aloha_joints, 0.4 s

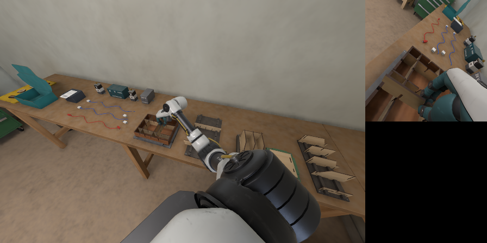R joints 23 23 89 42 -77 -30, 546 -320 102, 5 1 -100, 86 51 5, 0, tips 15 40 124, 23 54 126, 6 54 125, -10 43 56, -22 42 51. Torso joints 450. Base. Head -42 46. Camera 52 -58 704, 52 -46 -73, -66 -75 0
[0.401, 0.410, 1.554, 0.740, -1.348, -0.521, 0.00, 0.015, 0.040, 0.124, 0.023, 0.054, 0.126, 0.006, 0.054, 0.125, -0.010, 0.043, 0.056, -0.022, 0.042, 0.051, 0.450, 0.000, 0.000, 0.000, -0.725, 0.808]

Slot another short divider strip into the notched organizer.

[0.387, 0.424, 1.516, 0.795, -1.295, -0.543, 0.00, 0.016, 0.055, 0.118, 0.022, 0.047, 0.123, 0.005, 0.047, 0.121, -0.010, 0.042, 0.056, -0.022, 0.042, 0.051, 0.450, 0.000, 0.000, 0.000, -0.724, 0.808]
